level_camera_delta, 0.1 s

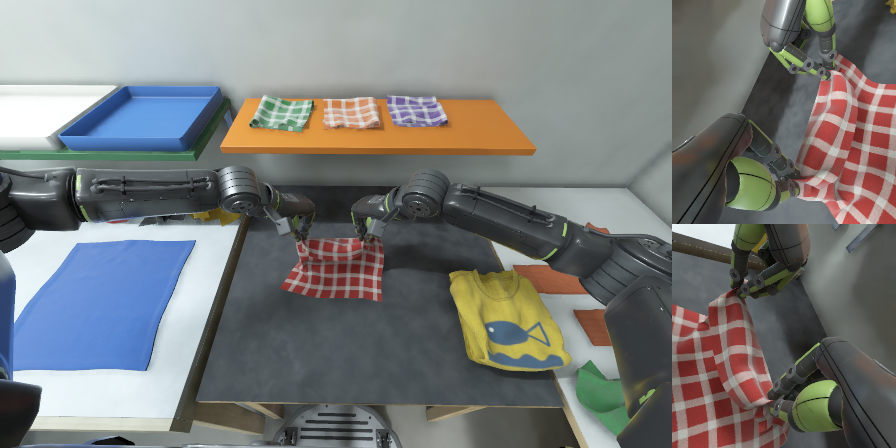R 70 492 391, 1 100 0, -69 1 72, 0, tips 15 40 125, 23 51 126, 4 49 126, -10 43 56, -22 42 51. L -82 489 393, -1 100 0, -72 -1 -70, 0, tips 14 -36 126, 22 -47 125, 8 -49 126, -10 -43 56, -22 -42 51. Base. Camera 610, 0 75 66, 100 0 0

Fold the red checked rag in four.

R501512517500500500500t502523491i497488495m501490494r500500500l500500500 L500513517500500500500t504473490i498510496m497511494r500500500l500500500 B500500500
